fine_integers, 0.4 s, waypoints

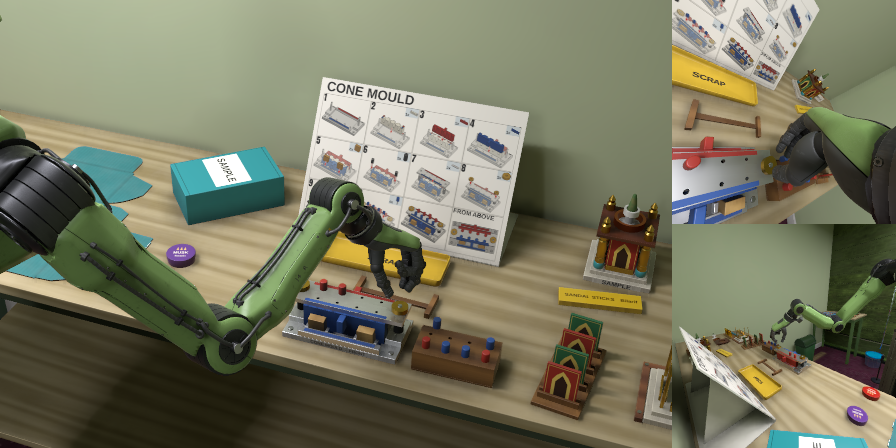R 588 -357 118, -8 -23 -97, 96 -29 -1, 19, tips 15 30 125, 24 64 126, 7 64 125, -10 40 66. Base. Camera -489 -1147 1180, 62 54 -57, 66 -75 1
58794,-35687,11838,23916,17853,-3024,1948,1488,2982,12469,2354,6438,12552,651,6421,12500,-991,4010,6571,0,0,0

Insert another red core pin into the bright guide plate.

60819,-51957,9404,26474,14013,-3487,1968,1495,2966,12471,2357,6444,12551,649,6428,12497,-993,4009,6581,1,0,-5
